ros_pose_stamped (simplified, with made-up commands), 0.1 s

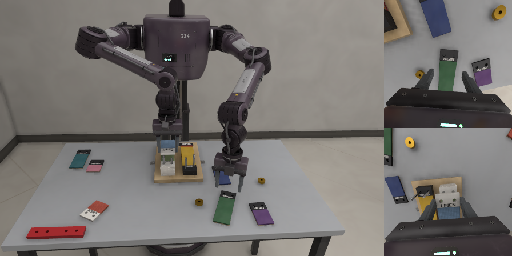R 441 -49 976, 0 0 -100, -1 -100 0, 57. L 606 165 918, 0 0 -100, 36 93 0, 70. Base. Camera 1356 -55 1553, -88 10 -47, 9 100 3
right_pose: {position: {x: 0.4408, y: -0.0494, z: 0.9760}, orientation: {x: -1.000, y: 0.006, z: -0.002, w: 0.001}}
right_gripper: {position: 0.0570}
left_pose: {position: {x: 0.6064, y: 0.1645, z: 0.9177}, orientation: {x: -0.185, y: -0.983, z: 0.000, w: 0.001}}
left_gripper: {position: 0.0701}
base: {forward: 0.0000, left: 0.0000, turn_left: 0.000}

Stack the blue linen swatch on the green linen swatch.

right_pose: {position: {x: 0.4400, y: -0.0498, z: 0.9704}, orientation: {x: -1.000, y: 0.007, z: -0.002, w: 0.001}}
right_gripper: {position: 0.0472}
left_pose: {position: {x: 0.6063, y: 0.1638, z: 0.9138}, orientation: {x: -0.187, y: -0.982, z: 0.000, w: -0.001}}
